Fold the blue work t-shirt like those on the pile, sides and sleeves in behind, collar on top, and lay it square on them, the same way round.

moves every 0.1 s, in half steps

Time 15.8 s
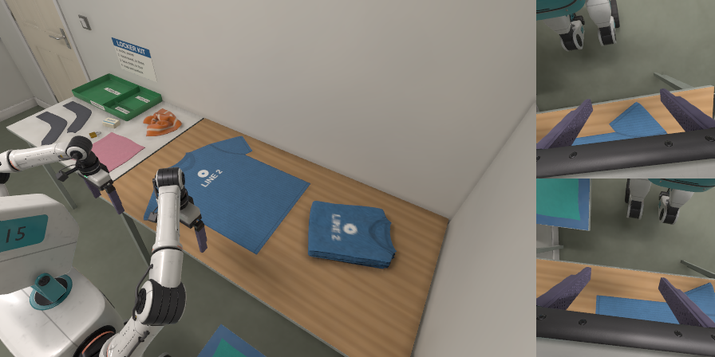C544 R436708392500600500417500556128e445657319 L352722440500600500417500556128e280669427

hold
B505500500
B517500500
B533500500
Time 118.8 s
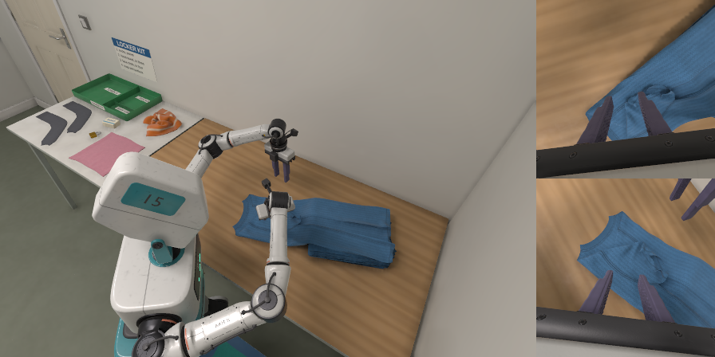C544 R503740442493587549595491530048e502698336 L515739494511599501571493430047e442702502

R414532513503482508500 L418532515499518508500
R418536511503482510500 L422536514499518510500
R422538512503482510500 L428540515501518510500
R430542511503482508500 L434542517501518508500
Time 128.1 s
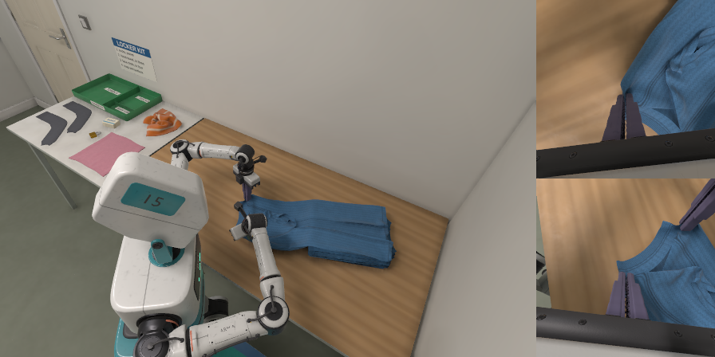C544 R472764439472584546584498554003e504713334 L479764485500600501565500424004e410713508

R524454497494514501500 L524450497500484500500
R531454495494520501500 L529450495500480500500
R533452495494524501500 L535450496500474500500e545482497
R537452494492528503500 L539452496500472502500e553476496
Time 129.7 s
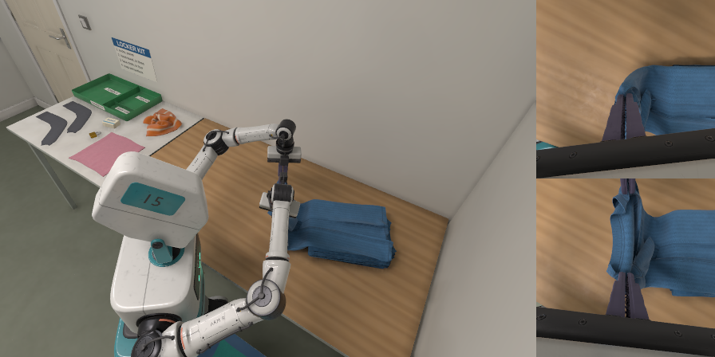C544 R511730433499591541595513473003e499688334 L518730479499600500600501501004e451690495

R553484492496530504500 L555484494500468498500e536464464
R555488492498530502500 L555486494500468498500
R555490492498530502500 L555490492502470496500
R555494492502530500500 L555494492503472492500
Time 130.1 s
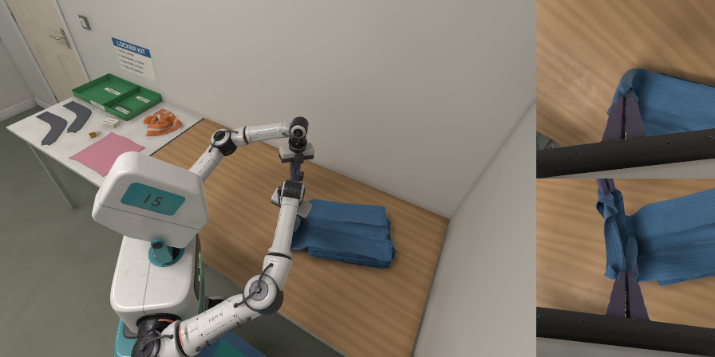C544 R523727431506592538586515452003e498686337 L530727478500600500597500525004e460684487

R555494492506528501500 L555496494501472490500
R555494490506528501500 L555496494499472490500
R553498492506528501500 L555496492499472490500
R549498493506524499500 L549498493501474490500
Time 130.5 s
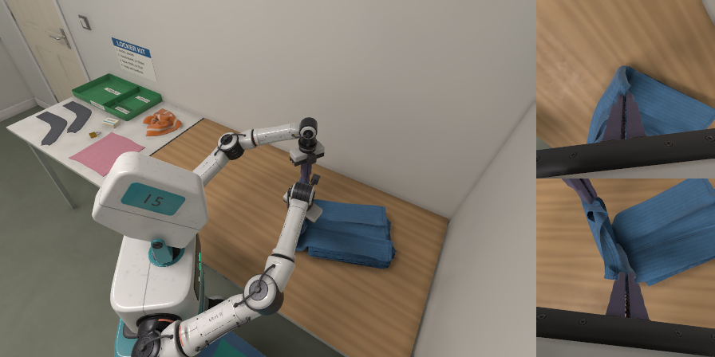C544 R534726429512591540576517437003e498686336 L541726476506600500590495542004e467683480

R545498493506522499500 L545498495501478490500
R539498494506518501500 L539498496501482492500
R531498495504516500500 L531498495501486494500
R521500496502510500500 L521500496501490494500
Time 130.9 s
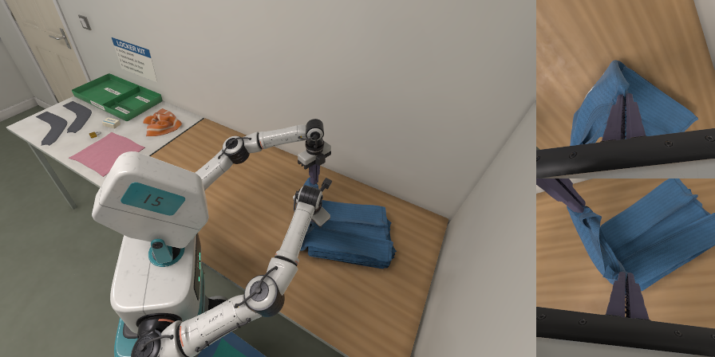C544 R544726428519589541564521426003e498686335 L551726475512599502581489557004e472683474

R512500497500506500500 L512500499500492496500
L506500501
R502498500
L500500500
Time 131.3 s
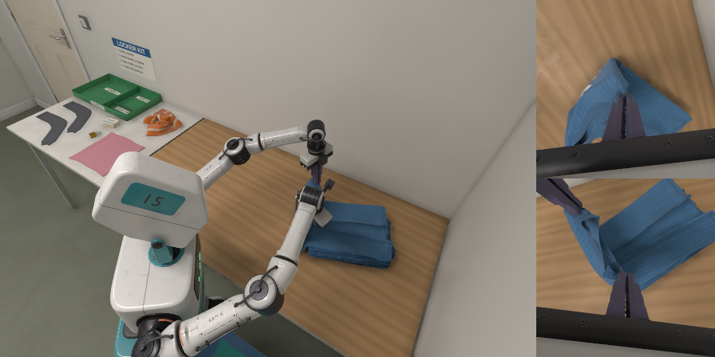C544 R546726427520589541562521424003e498686336 L552726474513599503579488560004e472683473

hold
hold
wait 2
R504500500500500498500 L504500500500500498500
R510500499 L510500499500500496500
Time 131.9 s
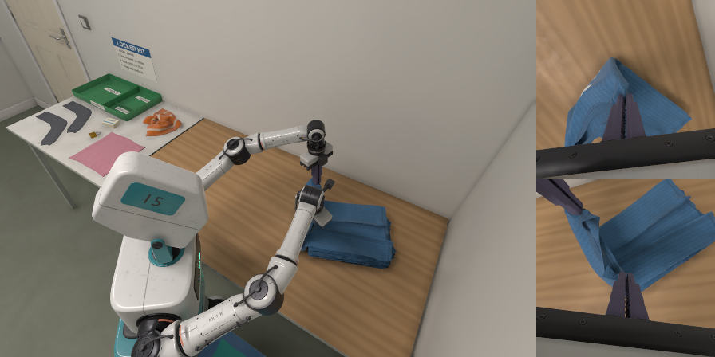C544 R546726427521589541562520424003e498686336 L553726475514599503579487560004e472683474

R519502496503502494500 L518500498501500494500
R527502495503502492500 L526500497503500490500
R535500494501502490500 L535500494503500486500
R541500494501504488500 L543502494504500484500
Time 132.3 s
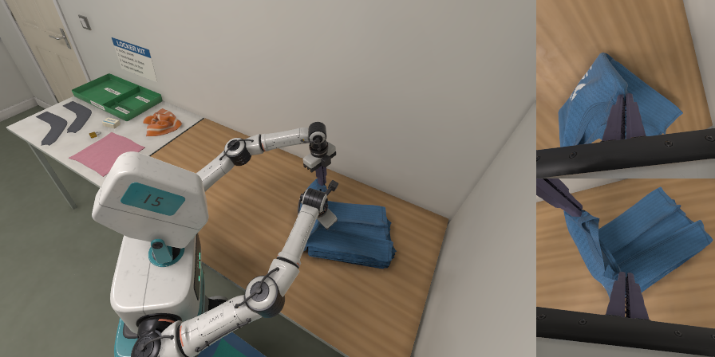C544 R553726426527587542562517424003e499687335 L559726473522597504578480559004e473684473

R547502495501504486500 L549502495504500482500
R551504493503504486500 L551502493504500480500
R551504491502504484500 L551502493502500480500
R551504491502502484500 L551504493502500480500
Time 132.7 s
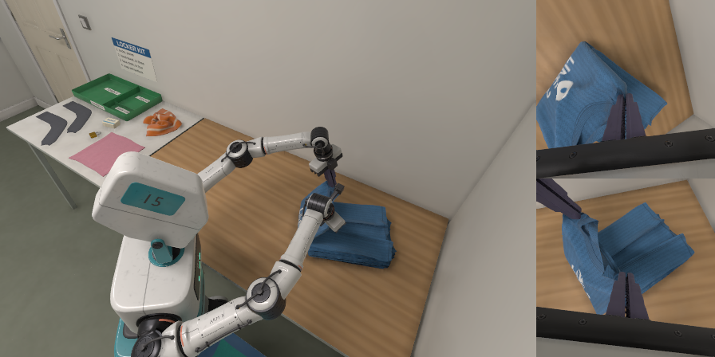C544 R564727425537583542562512422003e499688335 L570727472535594506574468559004e475685472

R553504494502502484500 L553504494504500480500
R553506494504504482500 L553504494504500480500
R551506493502504482500 L553506494504500478500
R553508494502504484500 L553508494504500478500
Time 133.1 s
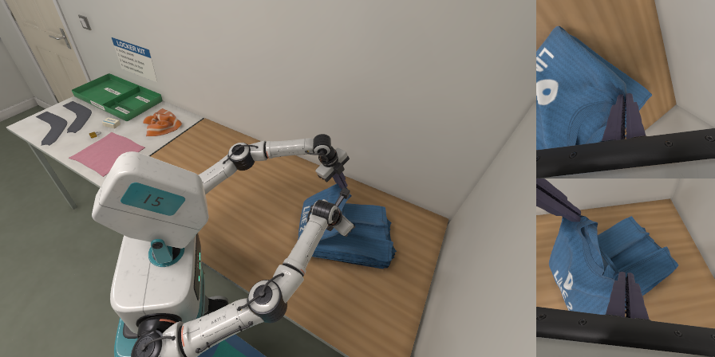C544 R574728423547578542561506421003e500691334 L580728471547588509570457558004e476688471

R553510494502504484500 L551510493504500478500
R551512493502504482500 L553512494504500478500
R551512493502504482500 L551514495504500478500
R549514493502504482500 L549514493504500478500
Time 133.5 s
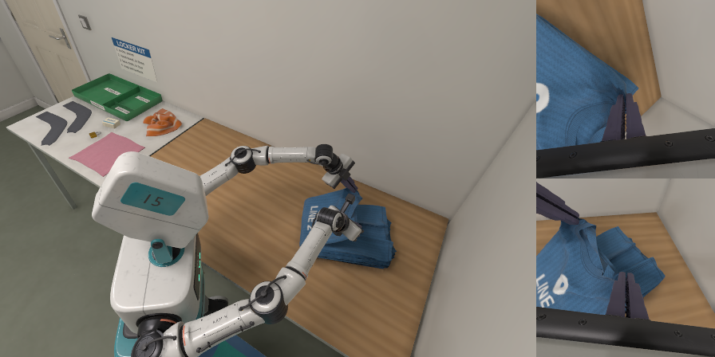C544 R586731421558570542559499419003e501694335 L593731469561578511561444556004e478691470

R549516493504504482500 L549516493504500478500
R549518493506502483500 L549518493502500480500
R549522493506502483500 L547522495502500482500
R547524493506504481500 L547524495504500480500
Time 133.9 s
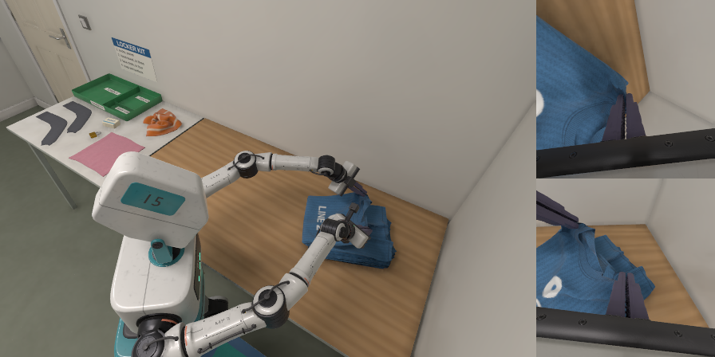C544 R597735420568560543557494418003e503699334 L603735467572569513552435555004e481696469

R545526495506504481500 L547528495504500480500
R543530494506502483500 L545530495504500480500
R541532494506502483500 L541532494504500482500
R539532494506502485500 L539532496504500484500
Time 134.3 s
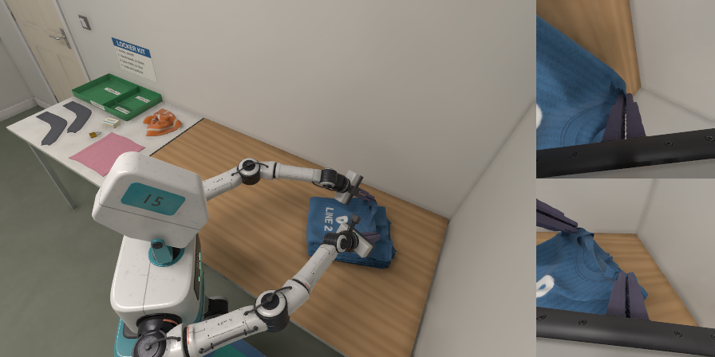C544 R606742418576549544555490417003e504706334 L613742466580558514543427553004e484702466

R533532495505500486500 L534532498503500486500
R528532497505500488500 L528532497503500486500
R524528499505502490500 L524528497501500488500
R518524498505502492500 L520522498501500492500
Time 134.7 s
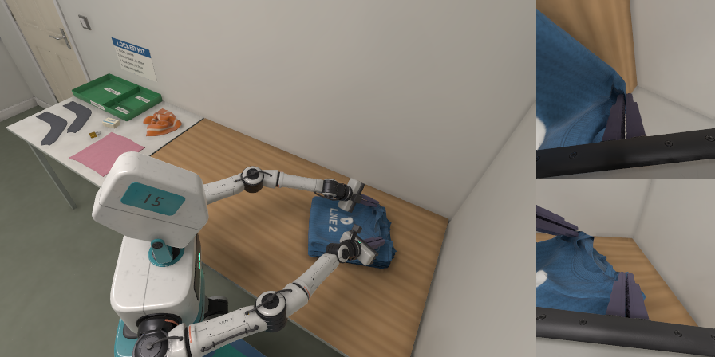C544 R612749418579541545553489416003e503713337 L619749465585551515537423552004e486709461

R512516497 L512516499501500494500
R508510499500500496500 L506510499
R504506500500500498500 L504506500
L502502500500500498500
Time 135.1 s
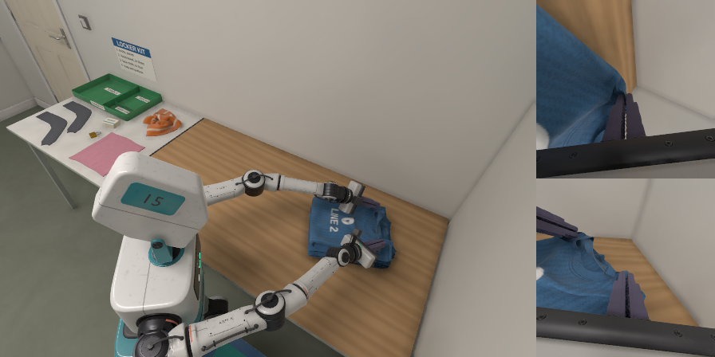C544 R614751417580539546553489416003e503716338 L620751465586549515535422552004e487712459

hold
R500498500
hold
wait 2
R503502494500500498500 L504500500502500498500
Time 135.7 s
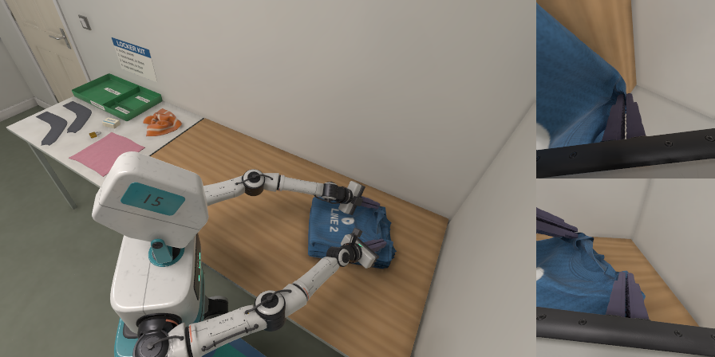C544 R614751417580539546553489416003e503716338 L620751465586548515535422552004e487712460

R505504490500500496500 L506502499502500496500
R507506487503502494500 L508506497500500496500
R505506488503502492500 L508508497501500494500
R505506488501500492500 L506508499
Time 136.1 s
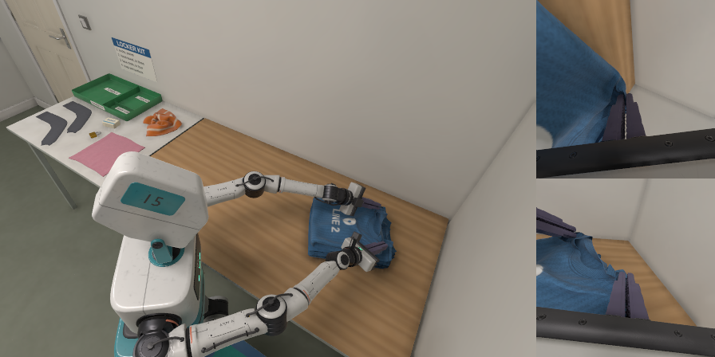C544 R615752415582535546552488415003e504717335 L622752464588546515532420551004e488713458

R505506490501500494500 L506506501500498496500
hold
hold
hold
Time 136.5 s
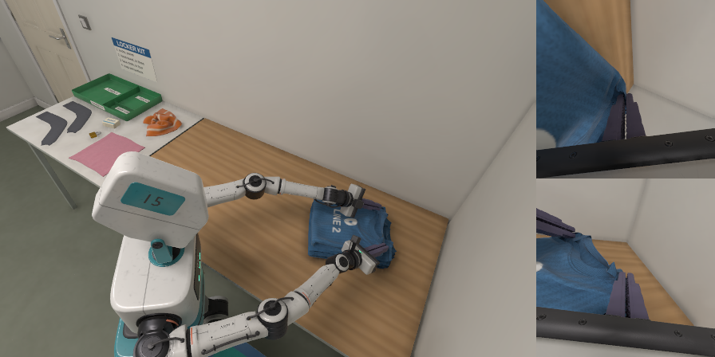C544 R615752414583532546552487416003e504718334 L622753464588544516531420551004e488714457

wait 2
R502500498500500500510 L500500500500500500510
R502500498500500500506 L500498500500500500505
R500500500
hold
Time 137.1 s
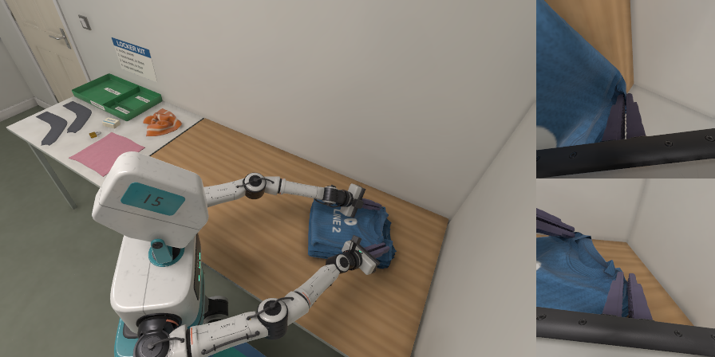C544 R615752414583532546552487416013e504718334 L622752464588544516531420551006e488714457

R500498500
hold
R500500500500500500512 L502500500500500500512
R500500500
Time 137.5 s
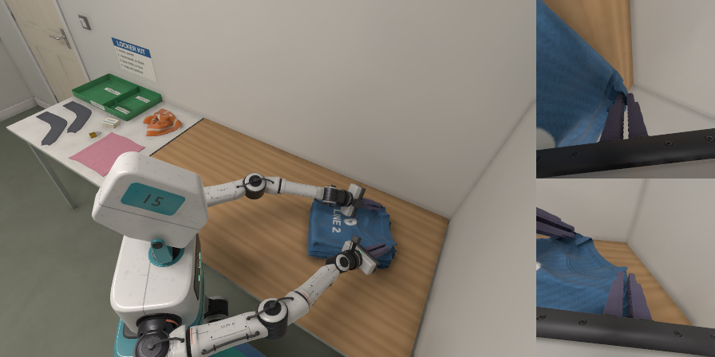C544 R615752414583532546552487416008e504718334 L623752465588544516531420551008e488714457

R500498500500500500524 L500498498500500500525
R498498498
R498498498500500500513 L500498502502500500516
R500498498 L500498502
